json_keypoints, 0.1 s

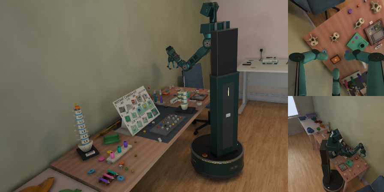R 526 160 272, -5 -14 -99, -90 44 -2, 47, tips 0 -32 136, 28 16 137, -28 16 137. Base. Camera -1644 1227 841, 90 -28 -33, -33 -93 -12
{"arm": {"points": [531.9, 176.3, 390.7, 556.1, 144.7, 272.7, 495.9, 174.5, 271.5], "thumb": [0.0, -31.9, 136.4], "index": [27.6, 16.0, 136.5], "middle": [-27.5, 15.9, 136.7]}, "base": [0.0, 0.0, 0.000]}

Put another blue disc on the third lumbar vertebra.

{"arm": {"points": [532.0, 176.4, 385.7, 556.1, 144.7, 267.6, 495.9, 174.6, 266.4], "thumb": [0.0, -31.0, 137.2], "index": [27.8, 15.6, 137.0], "middle": [-28.0, 15.7, 136.9]}}
